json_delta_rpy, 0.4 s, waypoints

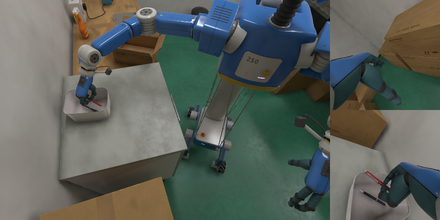R 444 -706 1017, 0 1 -100, 97 -22 0, 0, tips 18 35 106, 19 55 108, 7 44 65. L 603 99 1208, 0 0 -100, -100 0 0, 96, tips 15 12 123, 21 -106 124, 4 -106 125. Base. Camera 795 -248 1731, -50 -12 -86, -30 95 4

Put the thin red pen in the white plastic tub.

{"right": {"position": {"x": -5.1, "y": -37.2, "z": -2.0}, "rotation": {"roll": -0.5, "pitch": -0.1, "yaw": 5.3}, "thumb": {"thumb_x": 0.9, "thumb_y": 3.0, "thumb_z": -1.5}, "index": {"index_x": 0.5, "index_y": -2.0, "index_z": -1.5}, "middle": {"middle_x": 0.0, "middle_y": 0.0, "middle_z": -0.1}}, "left": {"position": {"x": 0.8, "y": 0.4, "z": -0.6}, "rotation": {"roll": -0.1, "pitch": 0.0, "yaw": 0.0}}, "base": {"forward": -0.1, "left": 0.0, "turn_left": 0.0}}
